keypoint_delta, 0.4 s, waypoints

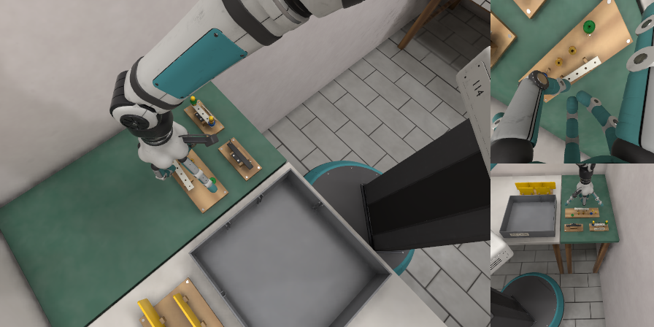R -145 598 238, 0 100 1, -80 1 -60, 15, tips 0 -18 143, 111 -36 130, 8 12 144, -8 12 144, -111 -36 131. Camera 1458, 4 93 37, 100 -4 0

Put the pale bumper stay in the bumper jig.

R499526498502500503494500497t500500501i502500499m500500500r500500500l498500499
